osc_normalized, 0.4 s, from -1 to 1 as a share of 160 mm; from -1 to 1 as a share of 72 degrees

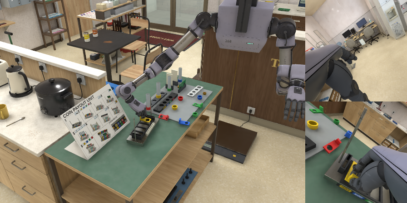R 353 -527 77, -13 -1 -99, -1 100 0, 4, tips 15 37 124, 21 56 126, 5 56 125, -12 43 56, -28 40 51. L 470 294 367, 34 -3 -94, -94 -3 -33, 96, tips 15 12 123, 26 -105 124, 5 -106 125, -16 -106 122, -40 -102 103. Base. Camera 1667 139 1116, -77 -34 -53, -39 92 -3

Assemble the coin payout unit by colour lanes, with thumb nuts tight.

[0.006, 0.000, -0.036, -0.003, 0.007, 0.006, 1.00, 0.000, 0.000, 0.000, 0.000, 0.000, 0.000, 0.000, 0.000, 0.000, 0.000, 0.000, 0.000, 0.000, 0.000, 0.000, 0.000, 0.000, 0.000, 0.000, 0.000, 0.000, -1.00, 0.000, 0.000, 0.000, 0.000, 0.000, 0.000, 0.000, 0.000, 0.000, 0.000, 0.000, 0.000, 0.000, 0.000, 0.000, 0.000, 0.000, 0.000]
